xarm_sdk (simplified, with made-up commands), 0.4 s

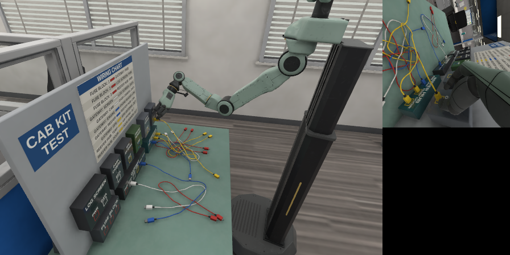R 746 109 199, 54 21 -82, -35 93 0, 16, tips 19 32 148, 21 81 150, 8 54 86, -13 48 79. Base. Camera 146 1074 816, 31 -79 -53, -92 -39 4
arm.set_servo_cartesian([746.3, 109.2, 199.3, 179.9, 35.0, -159.3])
arm.set_gripper_position(117)
arm.move_thumb(19.5, 32.1, 148.4)
arm.move_index(20.7, 80.6, 150.2)
arm.move_middle(7.6, 53.6, 85.9)
arm.move_ring(-13.4, 48.2, 78.8)
base.move(0.0, 0.0, 0.0)

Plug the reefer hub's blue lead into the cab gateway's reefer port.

arm.set_servo_cartesian([714.0, 100.5, 232.8, 179.7, 34.9, -159.3])
arm.set_gripper_position(116)
arm.move_thumb(19.1, 32.1, 148.2)
arm.move_index(20.6, 80.3, 150.2)
arm.move_middle(7.7, 52.2, 89.6)
arm.move_ring(-13.4, 48.2, 79.0)
base.move(0.2, 0.0, 0.0)
